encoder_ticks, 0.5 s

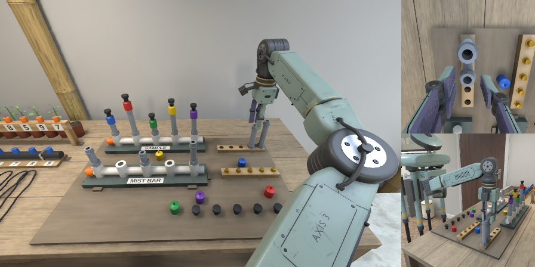R joints 54 108 -77 63 -79 109 -79, 792 -214 156, 0 0 -100, -100 -3 0, 35. Torso joints 603. Base. Head 0 35. Camera 244 0 489, 81 0 -58, 0 -100 0
2662,3274,1170,2766,1144,3289,1153,35,603,0,0,2048,2050,2451

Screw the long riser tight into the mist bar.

2667,3264,1167,2779,1141,3280,1158,15,603,0,0,2048,2051,2450
